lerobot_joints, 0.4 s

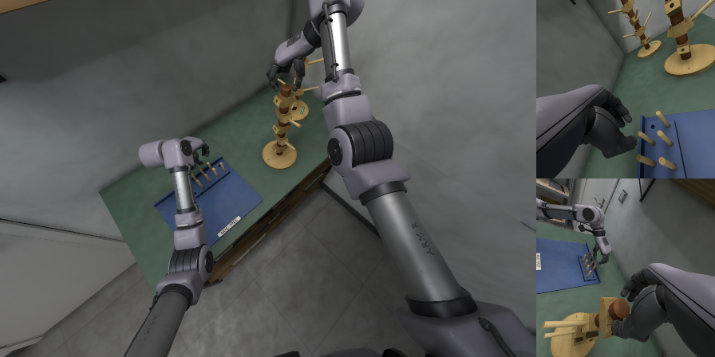R joints 83 0 39 36 -105 -56, 703 -171 381, 0 0 -100, 32 95 0, 43, tips 15 18 124, 23 76 125, 5 75 125, -11 40 66, -27 38 59. L joints 37 -7 81 12 -81 -25, 662 162 140, 6 -3 -100, -87 49 -7, 23, tips 15 -28 124, 22 -66 125, 5 -66 125, -11 -40 66, -27 -38 59. Torso joints 510. Base. Camera 221 -13 752, 43 -9 -90, -21 -98 0
{"right_j1.pos": 83.1, "right_j2.pos": 0.1, "right_j3.pos": 38.5, "right_j4.pos": 36.0, "right_j5.pos": -104.7, "right_j6.pos": -56.4, "right_grip.pos": 45, "right_thumb_x.pos": 15.4, "right_thumb_y.pos": 17.8, "right_thumb_z.pos": 124.1, "right_index_x.pos": 23.1, "right_index_y.pos": 75.7, "right_index_z.pos": 125.5, "right_middle_x.pos": 5.0, "right_middle_y.pos": 75.5, "right_middle_z.pos": 125.1, "right_ring_x.pos": -11.3, "right_ring_y.pos": 40.4, "right_ring_z.pos": 65.7, "right_little_x.pos": -27.1, "right_little_y.pos": 37.9, "right_little_z.pos": 59.4, "left_j1.pos": 36.7, "left_j2.pos": -6.7, "left_j3.pos": 81.1, "left_j4.pos": 12.1, "left_j5.pos": -80.7, "left_j6.pos": -25.2, "left_grip.pos": 24, "left_thumb_x.pos": 14.8, "left_thumb_y.pos": -28.1, "left_thumb_z.pos": 124.2, "left_index_x.pos": 22.2, "left_index_y.pos": -65.9, "left_index_z.pos": 124.9, "left_middle_x.pos": 5.0, "left_middle_y.pos": -65.9, "left_middle_z.pos": 124.8, "left_ring_x.pos": -11.3, "left_ring_y.pos": -39.9, "left_ring_z.pos": 66.0, "left_little_x.pos": -27.1, "left_little_y.pos": -37.8, "left_little_z.pos": 59.1, "t1.pos": 510.1, "forward.pos": 0.0, "left.pos": 0.0, "turn_left.pos": 0.0}

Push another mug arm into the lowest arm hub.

{"right_j1.pos": 72.6, "right_j2.pos": -2.3, "right_j3.pos": 60.2, "right_j4.pos": 25.4, "right_j5.pos": -103.7, "right_j6.pos": -32.8, "right_grip.pos": 45, "right_thumb_x.pos": 15.3, "right_thumb_y.pos": 17.1, "right_thumb_z.pos": 124.1, "right_index_x.pos": 23.5, "right_index_y.pos": 76.5, "right_index_z.pos": 125.5, "right_middle_x.pos": 5.0, "right_middle_y.pos": 75.6, "right_middle_z.pos": 125.1, "right_ring_x.pos": -11.6, "right_ring_y.pos": 40.6, "right_ring_z.pos": 65.2, "right_little_x.pos": -27.2, "right_little_y.pos": 38.0, "right_little_z.pos": 58.9, "left_j1.pos": 34.6, "left_j2.pos": -7.3, "left_j3.pos": 76.6, "left_j4.pos": 11.8, "left_j5.pos": -74.3, "left_j6.pos": -26.8, "left_grip.pos": 22, "left_thumb_x.pos": 14.8, "left_thumb_y.pos": -30.1, "left_thumb_z.pos": 124.2, "left_index_x.pos": 22.1, "left_index_y.pos": -66.2, "left_index_z.pos": 125.0, "left_middle_x.pos": 5.0, "left_middle_y.pos": -64.9, "left_middle_z.pos": 124.8, "left_ring_x.pos": -11.5, "left_ring_y.pos": -40.1, "left_ring_z.pos": 65.4, "left_little_x.pos": -27.1, "left_little_y.pos": -37.7, "left_little_z.pos": 59.0, "t1.pos": 510.1, "forward.pos": 0.1, "left.pos": 0.0, "turn_left.pos": 0.0}
